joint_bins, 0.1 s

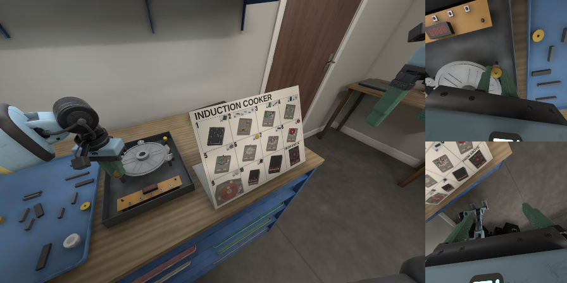R joints 25 128 18 103 130 -92 21, 402 -420 1155, 0 0 -100, 0 -100 0, 110. L joints 116 48 -85 98 -90 94 44, 530 264 928, -1 0 -100, 10 100 -1, 22. Torso joints 391. Base. Camera 203 -11 1304, 75 -10 -65, -13 -99 0

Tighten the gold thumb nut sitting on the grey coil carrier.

128 128 128 128 128 128 128 255 130 128 125 128 129 127 86 0 128 128 128 128
